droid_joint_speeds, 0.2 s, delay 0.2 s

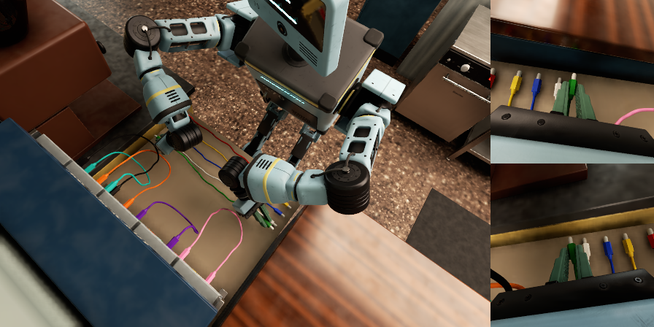R joints 138 27 -124 108 -95 103 -18, 482 -276 52, 4 -69 -72, -100 -6 0, 14. L joints 136 14 -122 101 -90 104 -14, 486 195 52, 7 71 -70, 100 -9 1, 14. Torso joints 373. Base. Camera 734 234 899, -39 -23 -89, -61 79 7

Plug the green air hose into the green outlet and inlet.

[0.34, 0.04, 0.29, 0.46, 0.05, 0.05, -0.23, 1.00, 0.45, 0.07, 0.24, 0.53, -0.02, -0.10, -0.23, 1.00, -0.001, 0.000, 0.000, 0.00]
